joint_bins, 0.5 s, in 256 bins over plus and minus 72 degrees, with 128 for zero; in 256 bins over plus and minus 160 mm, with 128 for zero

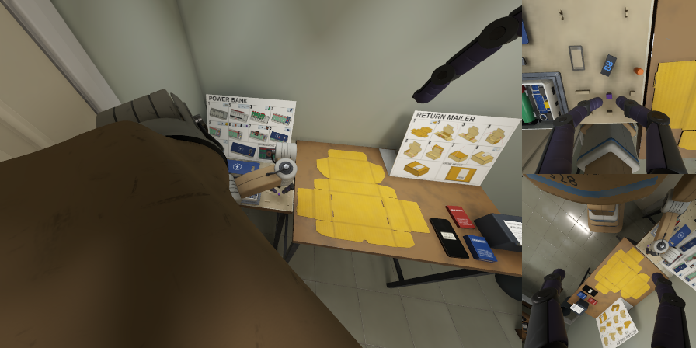R joints 162 -20 -132 58 14 95 156, 278 58 600, 0 0 -100, 0 100 0, 126, tips 0 -74 146, 0 74 147. L joints 7 14 -9 93 64 -106 87, 321 375 38, 0 0 -100, 79 -62 0, 19, tips 0 18 146, 0 -17 147. Torso joints 674. Base. Head 60 52. Camera 51 67 684, 30 53 -79, 87 -50 0

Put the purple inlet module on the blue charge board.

128 128 128 128 128 128 128 255 128 128 128 128 128 128 128 121 135 121 128 136 122 39 128 128 128 128 128 128 128 128 128 128 128 128
